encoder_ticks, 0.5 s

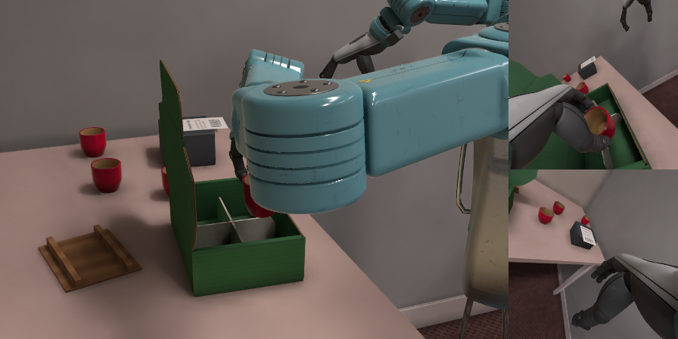R joints 84 57 -73 128 52 -80 63, 490 -205 153, 0 0 -100, 99 11 0, 75, tips 15 1 124, 21 91 126, 4 92 126. L joints 100 80 -98 136 70 -48 38, 413 223 137, -5 -15 -99, -88 47 -3, 50, tips 15 -14 124, 21 -80 125, 4 -79 125. Torso joints 257. Base. Camera -68 933 525, 53 -75 -39, -82 -57 0
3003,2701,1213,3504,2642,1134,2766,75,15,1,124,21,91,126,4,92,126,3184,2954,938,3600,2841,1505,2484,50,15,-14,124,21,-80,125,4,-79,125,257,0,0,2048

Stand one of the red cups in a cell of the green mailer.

3003,2701,1213,3504,2642,1134,2766,75,15,1,124,21,92,126,4,92,126,3118,2948,908,3579,2753,1564,2501,36,16,-28,122,21,-71,124,4,-73,124,257,0,0,2048
